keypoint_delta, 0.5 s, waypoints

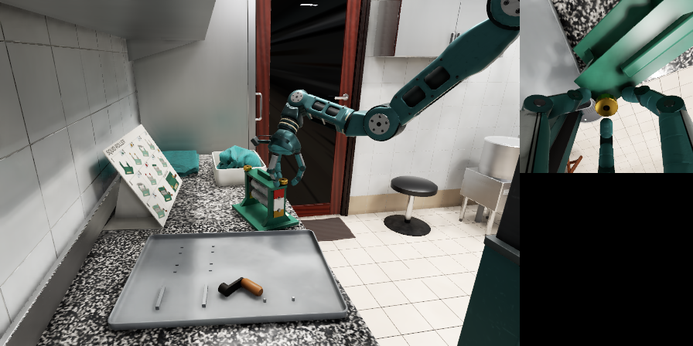R 76 354 941, 0 100 0, 67 0 74, 46, tips 0 -31 152, 27 16 153, -27 16 153. Base. Camera 1358, 0 33 94, 100 -1 0

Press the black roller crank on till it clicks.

R495475492501502518488496518t500500500i499499500m500500500 B500500500
